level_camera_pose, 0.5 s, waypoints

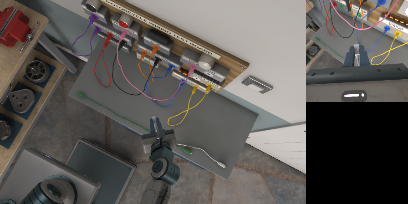R 10 1072 95, -14 67 73, 98 1 18, 11. Base. Camera 1335, 0 99 16, 100 0 0
R502768274486567573598501518011 B500500500

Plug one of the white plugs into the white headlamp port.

R525748273514566574598501481000
